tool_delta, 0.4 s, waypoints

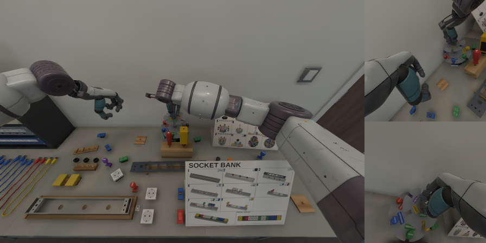R -50 478 593, 0 100 1, 34 -1 94, 13, tips 21 40 154, 34 74 155, 9 74 154. L -334 373 469, 0 100 1, -35 1 -94, 11, tips 24 -36 133, 26 -80 135, 9 -54 93. Base. Head 0 42. Camera 1458, 0 67 74, 100 0 0

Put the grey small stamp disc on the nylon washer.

R500500499501499499499t500499500i500501500m500500501 L500499500500500500499t500499500i500500500m500500499 B500500500
